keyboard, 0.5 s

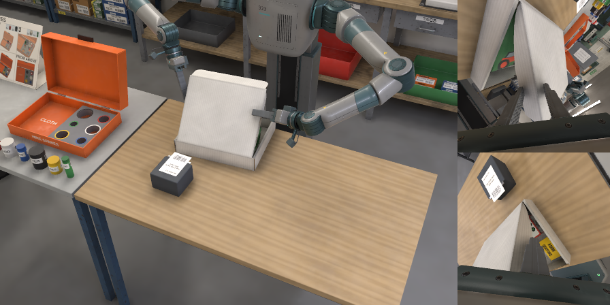R -210 1205 1713, 22 90 -38, -32 44 84, 0. L 83 1195 1573, -66 33 67, -71 -57 -42, 47. Base. Camera 2183, -2 66 75, 100 3 0

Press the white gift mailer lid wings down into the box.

R> d1 f5 w4 L> d1 f5 w4 k2 j1 x1
